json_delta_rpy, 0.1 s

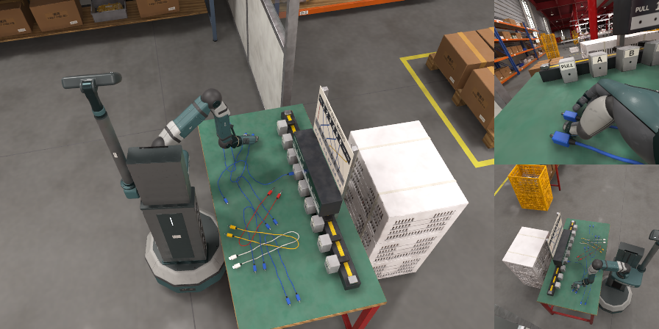R 366 -450 12, 75 -21 -63, -27 -96 0, 16, tips 16 25 124, 15 69 125, 7 44 74. Base. Camera -1251 -383 1874, 60 -1 -80, -5 -100 -2

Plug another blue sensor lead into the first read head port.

{"arm": {"grip": 0.18, "thumb": {"thumb_x": -1.4, "thumb_y": -1.1, "thumb_z": 0.9}}}
